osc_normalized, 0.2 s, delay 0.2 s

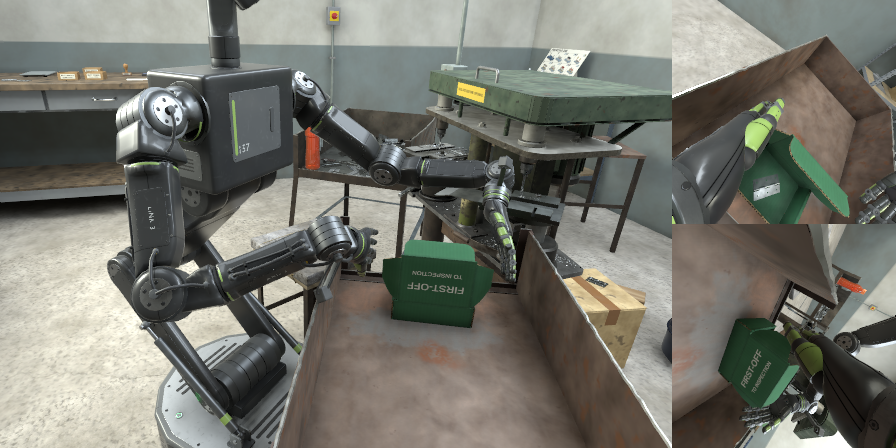R 444 24 793, 70 61 -37, -72 62 -33, 29, tips 56 104 74, 27 142 99, 4 153 102, -18 144 98, -40 123 85. L 560 184 797, -49 -74 -46, -86 31 41, 30, tips 55 -104 75, 26 -143 97, 5 -153 102, -17 -145 98, -40 -123 85. Base. Camera 740 -744 1253, -46 79 -41, 86 51 2

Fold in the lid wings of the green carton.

[-0.010, 0.033, -0.002, -0.027, -0.092, 0.056, 0.41, 0.000, 0.000, 0.000, 0.000, 0.000, 0.000, 0.000, 0.000, 0.000, 0.000, 0.000, 0.000, 0.000, 0.000, 0.000, 0.000, 0.000, 0.000, 0.000, 0.000, 0.000, 0.39, 0.000, 0.000, 0.000, 0.000, 0.000, 0.000, 0.000, 0.000, 0.000, 0.000, 0.000, 0.000, 0.000, 0.000, 0.000, 0.000, 0.000, 0.000]
